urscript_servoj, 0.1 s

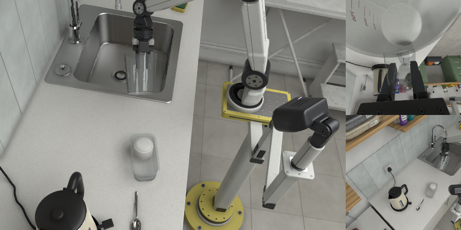R joints 10 16 109 28 70 -126, 494 15 1118, -11 47 -88, -98 -22 0, 22. Camera 404 868 1941, -3 -62 -78, -99 -11 13
servoj([0.1802, 0.2763, 1.9063, 0.4914, 1.2171, -2.2043])
rq_move(174)

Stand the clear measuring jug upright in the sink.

servoj([0.2022, 0.2948, 1.9216, 0.2636, 1.0453, -2.1302])
rq_move(255)
